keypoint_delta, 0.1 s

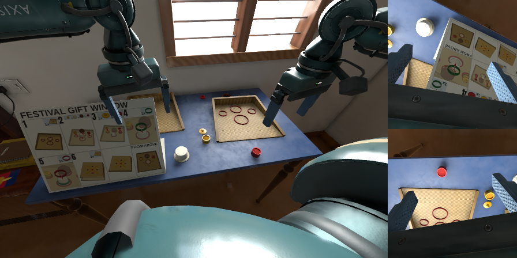R 245 248 294, 0 100 0, -93 0 -37, 110. L -128 229 285, 0 100 0, -93 0 -37, 110. Base. Camera 538, 0 71 70, 100 0 0

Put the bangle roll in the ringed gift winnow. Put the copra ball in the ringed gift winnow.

R499499500500501499500501499 L499500500500500499500500499 B507515481
